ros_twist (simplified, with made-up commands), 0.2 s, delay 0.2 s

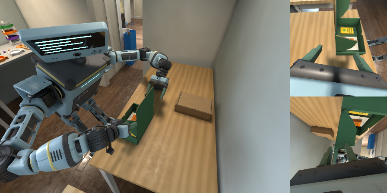R 542 -150 228, 14 85 -51, -92 -7 -37, 40. L 550 146 195, -1 -69 -72, -98 17 -14, 100. Base. Camera 778 -484 780, -32 67 -67, 90 43 1

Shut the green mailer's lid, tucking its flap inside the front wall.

right_twist: {linear: {x: 0.016, y: 0.002, z: 0.069}, angular: {x: 1.16, y: 0.45, z: 0.12}}
right_gripper: {position: 0.040}
left_twist: {linear: {x: 0.044, y: 0.015, z: -0.067}, angular: {x: 0.13, y: 1.22, z: 0.14}}
left_gripper: {position: 0.100}
cmd_vel: {linear: {x: 0.000, y: 0.000}, angular: {z: 0.00}}
